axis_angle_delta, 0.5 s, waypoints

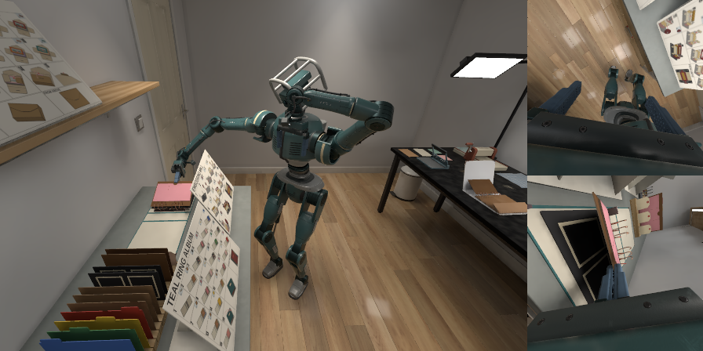R 497 -498 919, 67 65 -37, 26 25 93, 0. L 313 163 1270, 0 0 -100, 0 -100 0, 110. Base. Camera 1054 663 1649, -66 -57 -50, -66 75 2

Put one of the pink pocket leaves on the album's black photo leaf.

right position: 0.0 0.0 -0.7; gripper: 0.0
base: 0.0 0.0 0.0
